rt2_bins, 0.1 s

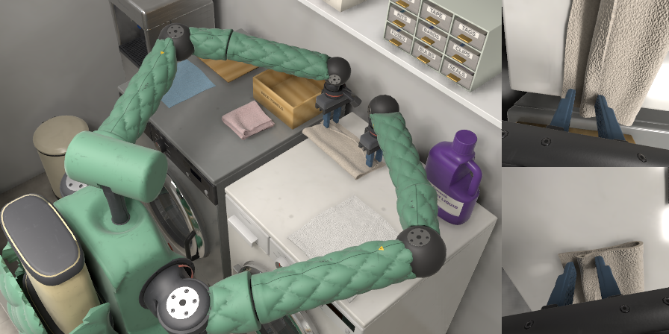R 857 -98 884, 0 0 -100, -100 7 0, 29. L 876 114 884, 0 0 -100, -100 7 0, 30. Base. Camera -224 -897 2265, 41 54 -73, 78 -62 -2

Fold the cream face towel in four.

0 130 128 128 128 128 129 186 130 128 128 128 128 128 186 128 128 128
